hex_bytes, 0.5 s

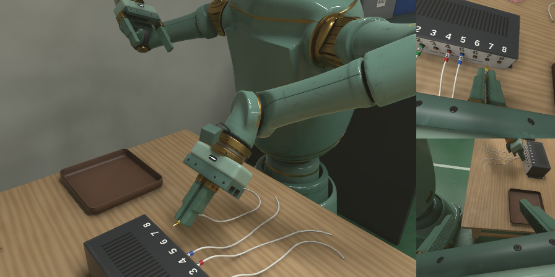R -142 212 936, 46 63 -62, -61 -29 -74, 110. L -38 396 477, -55 70 -45, -63 0 77, 5. Camera 464, 0 46 89, 100 0 0

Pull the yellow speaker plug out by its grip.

7FC806803800800800000B277F84A182E81C7F5FFD
